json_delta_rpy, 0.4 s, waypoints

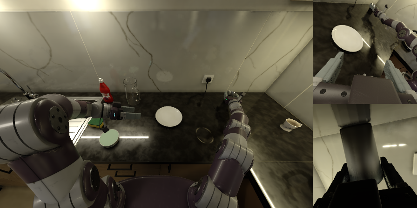R 712 -617 934, 93 -34 -9, 35 94 0, 70. L 394 112 1061, 30 -86 -42, -79 -47 40, 94. Base. Head 0 43. Camera 25 -1 1469, 73 0 -68, 0 -100 0

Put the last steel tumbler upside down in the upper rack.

{"right": {"position": {"x": -92.7, "y": 91.5, "z": 46.5}, "rotation": {"roll": 0.5, "pitch": 0.9, "yaw": 2.1}, "grip": 0.64}, "left": {"position": {"x": 15.9, "y": -22.6, "z": 8.9}, "rotation": {"roll": 4.2, "pitch": 8.8, "yaw": 1.9}}}
